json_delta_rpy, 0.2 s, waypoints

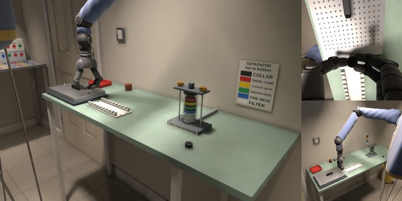R 697 -152 921, 0 0 -100, 69 -72 0, 14, tips 0 -21 158, 15 16 160, -15 15 160. Base. Camera -481 -652 1267, 94 12 -32, 13 -99 0

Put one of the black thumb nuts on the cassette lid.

{"arm": {"position": {"x": -1.0, "y": 0.7, "z": -0.5}, "rotation": {"roll": 0.1, "pitch": 0.1, "yaw": 1.0}, "grip": 0.00, "thumb": {"thumb_x": 0.0, "thumb_y": 8.0, "thumb_z": -3.5}, "index": {"index_x": 0.0, "index_y": -7.7, "index_z": -3.3}, "middle": {"middle_x": 0.0, "middle_y": -6.7, "middle_z": -3.0}}}
